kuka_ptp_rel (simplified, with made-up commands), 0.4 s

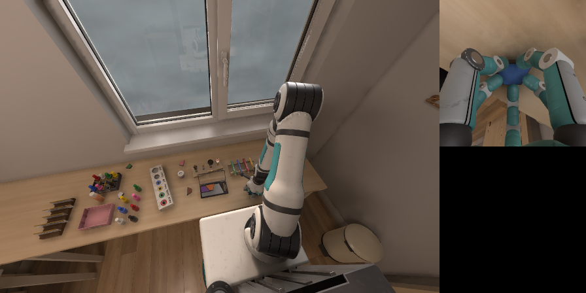R joints 23 40 141 -1 -1 80, 325 -111 23, 0 0 -100, -21 -98 0, 31, tips 0 -23 145, 22 -10 145, 13 18 145, -14 20 145, -22 -7 145. Torso joints 746. Base. Camera 17 170 907, 62 -14 -77, -21 -98 0

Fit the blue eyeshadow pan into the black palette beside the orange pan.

PTP_REL {A1 -0.02, A2 -0.96, A3 0.34, A4 -0.17, A5 0.62, A6 0.19}
GRIP(16.2)
